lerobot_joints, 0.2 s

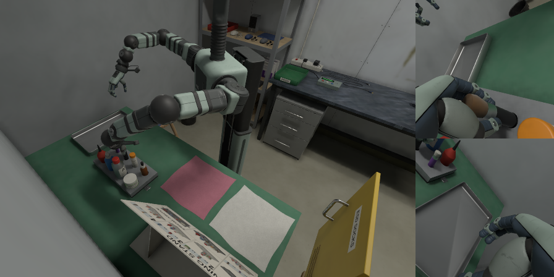R joints 104 73 83 109 58 -1 -82, 500 -301 187, 0 0 -100, 87 49 0, 54, tips 13 6 104, 20 73 105, 6 73 105, -9 33 56. L joints 106 19 39 78 8 -35 -98, 535 60 81, 0 1 -100, 0 100 1, 12, tips 12 -29 103, 20 -55 105, 4 -52 104, -8 -36 47. Torso joints 744. Base. Camera 435 806 801, -30 -67 -68, -93 37 4
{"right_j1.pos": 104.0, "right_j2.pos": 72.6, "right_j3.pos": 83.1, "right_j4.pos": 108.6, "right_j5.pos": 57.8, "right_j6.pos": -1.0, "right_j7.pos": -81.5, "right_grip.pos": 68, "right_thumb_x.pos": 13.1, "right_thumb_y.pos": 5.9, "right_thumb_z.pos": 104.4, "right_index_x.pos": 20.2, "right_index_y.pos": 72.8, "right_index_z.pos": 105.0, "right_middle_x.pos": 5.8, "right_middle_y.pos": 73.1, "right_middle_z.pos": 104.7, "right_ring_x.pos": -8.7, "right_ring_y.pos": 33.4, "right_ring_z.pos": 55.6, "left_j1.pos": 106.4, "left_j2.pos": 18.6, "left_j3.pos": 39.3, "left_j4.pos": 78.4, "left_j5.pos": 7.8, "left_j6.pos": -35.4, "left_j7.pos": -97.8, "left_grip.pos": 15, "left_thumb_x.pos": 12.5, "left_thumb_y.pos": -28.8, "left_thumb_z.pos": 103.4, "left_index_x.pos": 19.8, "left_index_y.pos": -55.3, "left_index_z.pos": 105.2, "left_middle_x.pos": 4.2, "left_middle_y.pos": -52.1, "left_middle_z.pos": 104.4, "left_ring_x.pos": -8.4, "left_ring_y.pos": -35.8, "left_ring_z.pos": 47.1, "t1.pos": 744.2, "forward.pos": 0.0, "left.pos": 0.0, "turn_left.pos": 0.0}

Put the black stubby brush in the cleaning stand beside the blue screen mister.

{"right_j1.pos": 104.0, "right_j2.pos": 72.6, "right_j3.pos": 83.1, "right_j4.pos": 108.7, "right_j5.pos": 57.8, "right_j6.pos": -1.0, "right_j7.pos": -81.5, "right_grip.pos": 68, "right_thumb_x.pos": 13.2, "right_thumb_y.pos": 5.2, "right_thumb_z.pos": 104.3, "right_index_x.pos": 20.2, "right_index_y.pos": 73.1, "right_index_z.pos": 104.8, "right_middle_x.pos": 5.7, "right_middle_y.pos": 74.0, "right_middle_z.pos": 104.8, "right_ring_x.pos": -8.7, "right_ring_y.pos": 33.3, "right_ring_z.pos": 55.7, "left_j1.pos": 105.7, "left_j2.pos": 18.2, "left_j3.pos": 39.3, "left_j4.pos": 77.7, "left_j5.pos": 7.6, "left_j6.pos": -35.2, "left_j7.pos": -97.9, "left_grip.pos": 0, "left_thumb_x.pos": 12.8, "left_thumb_y.pos": -48.9, "left_thumb_z.pos": 95.4, "left_index_x.pos": 17.8, "left_index_y.pos": -41.5, "left_index_z.pos": 100.2, "left_middle_x.pos": 4.4, "left_middle_y.pos": -42.7, "left_middle_z.pos": 100.1, "left_ring_x.pos": -8.4, "left_ring_y.pos": -36.5, "left_ring_z.pos": 46.4, "t1.pos": 744.1, "forward.pos": -0.1, "left.pos": 0.0, "turn_left.pos": 0.0}
